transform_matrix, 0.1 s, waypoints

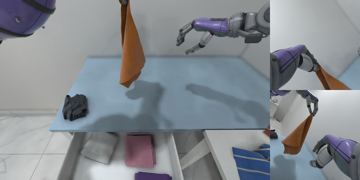R 602 -190 1081, 30 36 -88, 57 68 47, 30, tips 15 24 124, 21 69 125, 4 70 125, -12 70 122. L 625 31 1227, 58 -21 -79, -74 27 -62, 0, tips 16 -38 126, 21 -53 126, 8 -50 126, -12 -47 121. Base. Head 0 46. Camera 178 0 1279, 70 0 -72, 0 -100 0
right matrix: -0.768 0.566 0.298 0.602 0.640 0.677 0.363 -0.190 0.004 0.469 -0.883 1.081; gripper: 0.030; thumb: 0.015 0.024 0.124; index: 0.021 0.069 0.125; middle: 0.004 0.070 0.125; ring: -0.012 0.070 0.122
left matrix: -0.346 -0.740 0.577 0.625 -0.938 0.271 -0.215 0.031 0.002 -0.616 -0.788 1.227; gripper: 0.000; thumb: 0.016 -0.038 0.126; index: 0.021 -0.053 0.126; middle: 0.008 -0.050 0.126; ring: -0.012 -0.047 0.121
base: 0.000 0.000 0.000
head: -0.001 0.800

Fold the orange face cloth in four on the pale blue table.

right thumb: 0.015 0.025 0.124; index: 0.021 0.070 0.126; ring: -0.012 0.069 0.121
left matrix: -0.346 -0.739 0.578 0.625 -0.938 0.271 -0.215 0.032 0.002 -0.616 -0.788 1.227; thumb: 0.020 -0.077 0.107; index: 0.019 -0.030 0.116; middle: 0.005 -0.039 0.120; ring: -0.012 -0.048 0.121
head: -0.001 0.802
